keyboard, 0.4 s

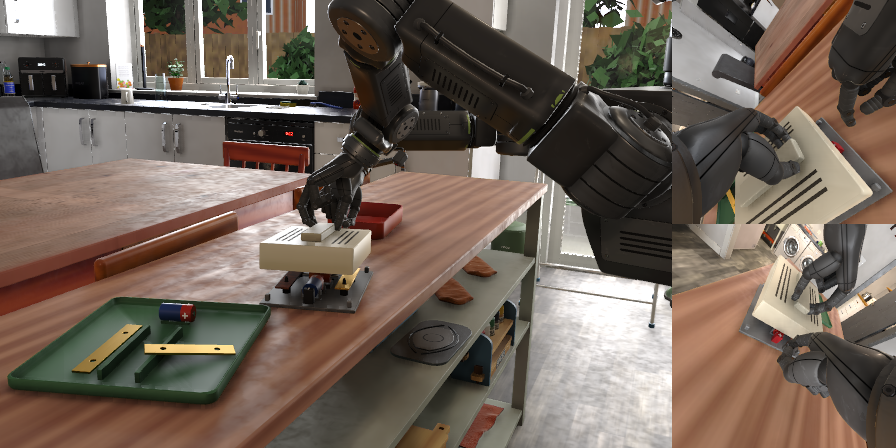R 20 293 1157, 0 100 0, -52 0 -86, 0, tips 28 65 79, 24 89 103, 4 34 53, -8 31 49, -19 32 46. L -13 248 1030, -3 99 -17, 98 0 -19, 25, tips 13 -23 104, 20 -60 105, 5 -60 105, -9 -36 47, -18 -35 42. Camera 346, 0 23 97, 100 -1 0

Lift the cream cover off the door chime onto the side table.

R> r7 w4 L> r6 x15
